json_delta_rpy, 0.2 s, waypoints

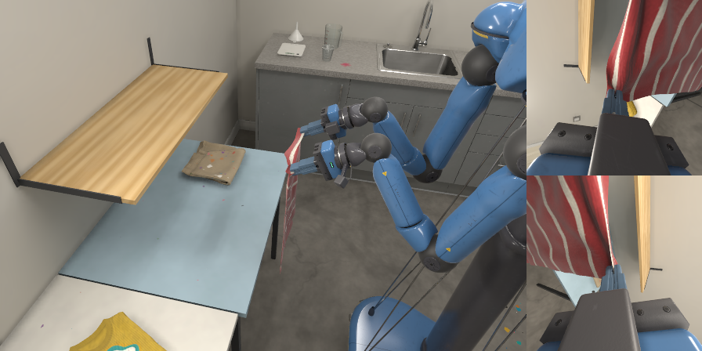R 549 -136 1220, 88 0 -47, 47 0 88, 3. L 548 68 1219, 88 0 -47, -47 0 -88, 2. Base. Camera 473 893 1851, 15 -77 -62, -98 -22 2

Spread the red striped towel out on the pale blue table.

{"right": {"position": {"x": -0.4, "y": -0.2, "z": 0.2}, "rotation": {"roll": 0.0, "pitch": -0.1, "yaw": 0.0}, "grip": 0.00}, "left": {"position": {"x": -0.2, "y": 0.1, "z": 0.4}, "rotation": {"roll": 0.0, "pitch": -0.1, "yaw": 0.0}, "grip": 0.01}, "base": {"forward": 0.2, "left": 0.1, "turn_left": 0.0}}
